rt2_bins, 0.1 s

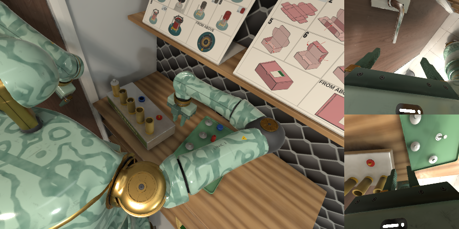R 436 -228 177, -1 0 -100, -37 -93 0, 28. L 310 251 283, 2 67 -74, -25 -72 -65, 110. Base. Camera -32 -308 772, 63 15 -76, 32 -94 8

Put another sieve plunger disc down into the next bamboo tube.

0 124 110 124 128 128 131 190 128 128 128 128 128 128 0 128 128 128
